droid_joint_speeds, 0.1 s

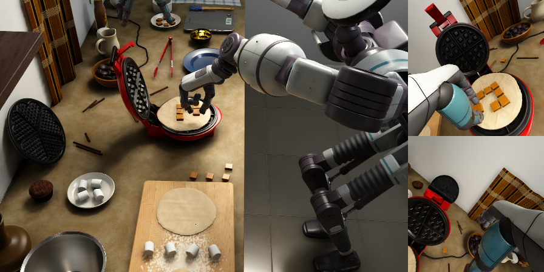R joints 144 35 -73 94 75 -97 55, 798 -96 313, 0 0 -100, 100 0 0, 119, tips 21 -14 152, 30 130 154, 6 130 155. L joints -7 135 54 128 76 -61 82, 660 112 110, 3 0 -100, -100 7 -3, 7, tips 21 -37 153, 24 -75 155, 9 -55 87. Torso joints 290. Camera 726 1212 999, -6 -74 -67, -100 9 0

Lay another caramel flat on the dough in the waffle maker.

[0.00, 0.00, 0.00, 0.00, 0.00, 0.00, 0.00, 0.00, 0.000, 0.000, 0.000, 0.000, 0.000, 0.000, 0.000, 0.000, 0.000, -0.08, 0.04, -0.02, 0.04, -0.13, 0.02, 0.25, 1.00, 0.000, 0.000, 0.000, 0.000, 0.000, 0.000, 0.000, 0.000, 0.000, 0.000]
